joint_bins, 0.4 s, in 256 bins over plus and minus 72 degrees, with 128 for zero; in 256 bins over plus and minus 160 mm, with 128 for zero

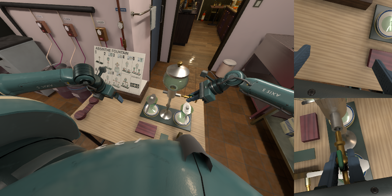R joints 80 37 -92 83 -67 56 -56, 519 -68 231, -1 61 -80, 100 3 0, 16. L joints 24 86 -35 135 -116 72 51, 366 330 243, 34 0 -94, 0 -100 0, 110. Torso joints 497. Base. Head 20 49. Camera 103 27 642, 62 23 -75, 35 -94 0

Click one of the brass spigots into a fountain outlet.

128 126 128 127 128 127 129 16 128 128 128 128 128 128 128 255 128 128 128 128 128 128
